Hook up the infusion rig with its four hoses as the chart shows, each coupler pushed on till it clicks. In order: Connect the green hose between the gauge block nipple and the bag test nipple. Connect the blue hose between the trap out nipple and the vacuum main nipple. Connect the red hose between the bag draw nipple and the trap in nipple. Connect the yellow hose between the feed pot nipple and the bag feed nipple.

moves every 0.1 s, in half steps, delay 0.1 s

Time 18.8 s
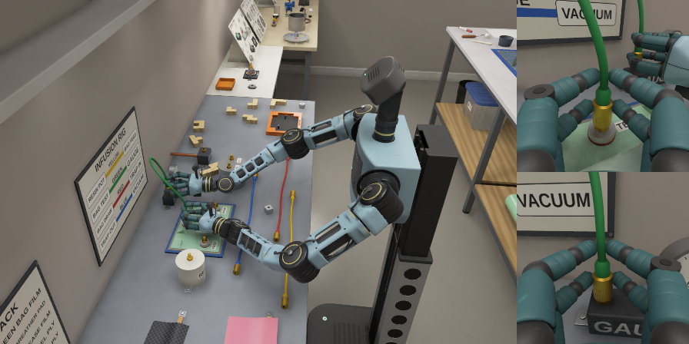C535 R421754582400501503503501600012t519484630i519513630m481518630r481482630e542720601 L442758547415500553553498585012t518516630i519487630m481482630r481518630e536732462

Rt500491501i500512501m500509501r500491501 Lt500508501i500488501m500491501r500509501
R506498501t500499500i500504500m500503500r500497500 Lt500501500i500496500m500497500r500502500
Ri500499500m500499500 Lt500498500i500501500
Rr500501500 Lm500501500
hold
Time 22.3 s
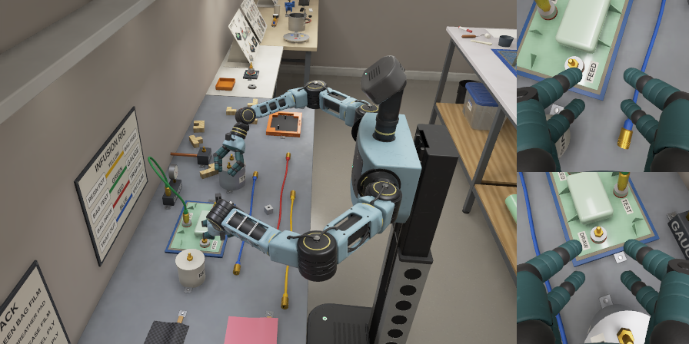C535 R476742589468573440410495543038t519473631i519528631m481527631r481473631e565693650 L476746509491582557599500515038t518527631i519473631m481473631r481527631e540692429

R560518510541478484500 L533512468461512496500
R560520510541480484500 L534514469461512496500e489474515
R559524509544482484500e487470487 L533516471462512498500
R555526507545484486500 L531516472460512499500
R551528505545484486500 L528518474462514500500
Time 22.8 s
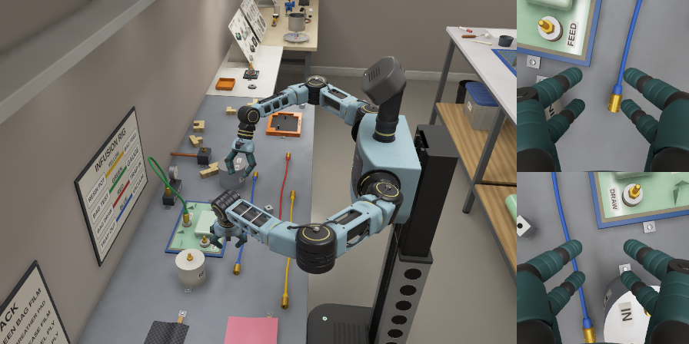C535 R489747591484591461404495527038t519473631i519528631m481527631r481473631e565688650 L483749501498595532600501506038t518527631i519473631m481473631r481527631e539687431

R548530505545484486500 L528518477463514499500
R544532503545486486500 L525520480463516499500
R540530501544486487500 L524520483464516501500
R533528499537488488500 L520516486470516501500
R524520498528490490500 L515512490477514501500
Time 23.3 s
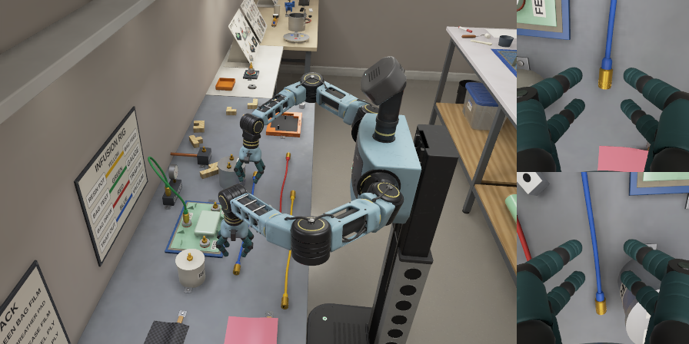C535 R498754592496600491401497515038t519473631i519528631m481527631r481473631e560683645 L488754496499600506600501494038t518527631i519473631m481473631r481527631e537685434

R514512499518494493500
hold
hold
hold
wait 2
L503500500
